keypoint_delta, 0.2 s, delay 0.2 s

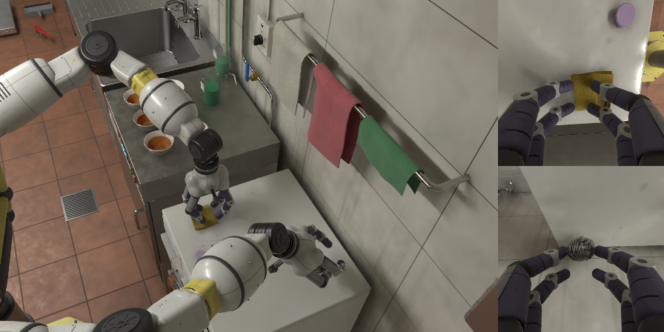R 299 1283 779, 62 74 27, -40 0 92, 57, tips 30 -41 235, 29 42 235, -29 39 234, -29 -39 234. L -98 1385 1038, 0 100 -3, -94 0 -34, 35, tips 30 32 234, 29 -28 233, -29 -28 234, -29 27 233. Camera 2262, 3 74 68, 100 -4 0

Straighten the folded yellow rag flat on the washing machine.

R500500500494501513507501485t500502499i500496499m500500500r500500500 L504500500497501500503500510t500501501i500496501m500496501r500505501
